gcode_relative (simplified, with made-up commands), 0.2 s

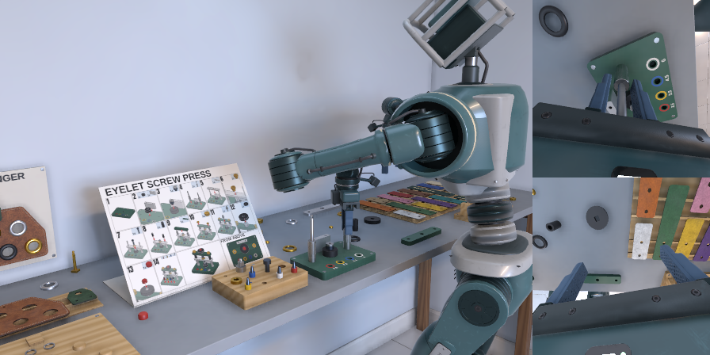R 351 -339 193, -1 -1 -100, 0 -100 1, 110. L 331 39 82, 0 0 -100, -62 78 0, 30. Base. Camera -272 1241 540, 58 -78 -22, -81 -59 -3

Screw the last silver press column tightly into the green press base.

T2 G91 G1 X-0.1 Y-0.5 Z-0.1 A0.0 B0.0 C22.6 S30.3
